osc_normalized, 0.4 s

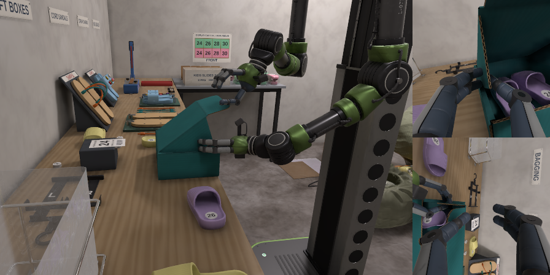R 447 81 268, 85 37 -38, 35 15 92, 40, tips 0 -28 145, 12 29 146, -12 29 147. L 505 106 112, 99 -17 -2, -17 -96 -22, 2, tips 0 14 145, 12 -5 146, -12 -4 144. Base. Camera 649 943 428, -17 -93 -33, -98 17 2

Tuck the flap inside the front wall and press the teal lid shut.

[0.076, -0.002, -0.229, -0.034, 0.074, -0.074, 0.32, 0.000, -0.009, 0.004, 0.000, 0.000, 0.000, 0.000, 0.000, 0.000, 0.000, 0.000, 0.000, 0.000, 0.000, 0.000, 1.00, 0.000, 0.000, 0.000, 0.000, 0.000, 0.000, 0.000, 0.000, 0.000, 0.000, 0.000, 0.000]
